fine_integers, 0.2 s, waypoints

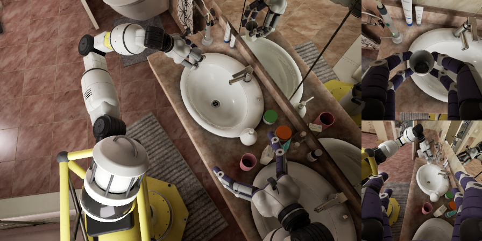R 579 54 1197, -25 86 -44, 93 34 14, 202, tips 29 -117 235, 29 116 235, -29 116 235, -29 -116 235. L 511 710 926, 56 15 -81, 36 -93 7, 52, tips 30 39 234, 29 -39 234, -29 -38 234, -29 39 234. Camera 367 -153 2204, 0 37 -93, 98 -18 -7
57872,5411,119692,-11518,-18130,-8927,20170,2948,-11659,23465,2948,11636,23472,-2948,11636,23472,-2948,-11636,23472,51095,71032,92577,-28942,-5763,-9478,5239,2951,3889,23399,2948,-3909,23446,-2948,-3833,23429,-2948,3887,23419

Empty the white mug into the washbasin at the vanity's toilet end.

57845,5354,119753,-11516,-18119,-8949,20170,2948,-11659,23465,2948,11634,23473,-2948,11634,23473,-2948,-11634,23473,52325,65769,92465,-29619,-6832,-8062,3785,2948,2924,23155,2948,-2231,22985,-2948,-2197,22965,-2948,2233,22964
